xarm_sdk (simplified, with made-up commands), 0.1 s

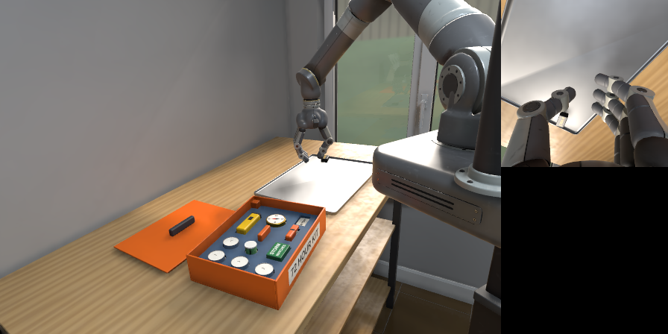R 669 -61 81, -1 0 -100, 50 87 0, 31, tips 0 -28 176, 30 26 178, 0 26 178, -30 26 178. Base. Camera -290 608 484, 86 -37 -35, -42 -90 -9
arm.set_servo_cartesian([669.1, -61.3, 81.2, -180.0, -0.5, 150.2])
arm.set_gripper_position(174)
arm.move_thumb(0.0, -28.3, 176.1)
arm.move_index(30.3, 26.3, 178.2)
arm.move_middle(0.0, 26.2, 178.1)
arm.move_ring(-30.3, 26.1, 178.2)
base.move(0.0, 0.0, 0.0)

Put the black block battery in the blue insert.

arm.set_servo_cartesian([700.4, -105.4, 77.1, -180.0, 0.2, 142.7])
arm.set_gripper_position(172)
arm.move_thumb(0.0, -28.2, 176.2)
arm.move_index(30.3, 26.5, 178.0)
arm.move_middle(0.0, 26.0, 178.8)
arm.move_ring(-30.3, 26.6, 177.9)
